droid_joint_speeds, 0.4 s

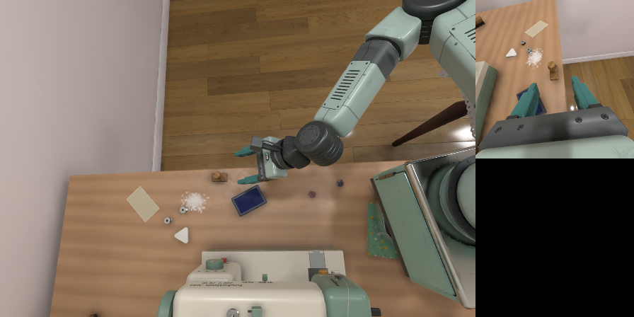R joints 97 99 66 136 21 -53 69, 413 -223 93, 75 -9 -65, -12 -99 0, 65. Camera 386 -92 710, 6 -25 -97, -97 22 -11

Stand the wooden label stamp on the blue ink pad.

[-0.24, 0.00, 0.09, -0.24, 0.10, 0.03, 0.02, 0.31]
